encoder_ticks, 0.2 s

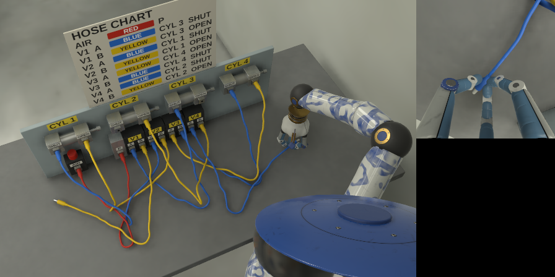R joints -113 -49 -115 101 -50 63 -6, 491 -180 50, 0 0 -100, 93 36 0, 7, tips 0 -16 146, 7 7 144, -5 7 142. Torso joints 508. Base. Camera -217 440 1387, 52 -23 -82, -42 -91 -1
762,1486,735,3202,1481,2769,1975,7,0,-16,146,7,7,144,-5,7,142,508,0,0,2048

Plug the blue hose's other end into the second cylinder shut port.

762,1488,737,3202,1483,2771,1975,0,0,1,137,-7,-4,133,6,-4,134,508,0,0,2048
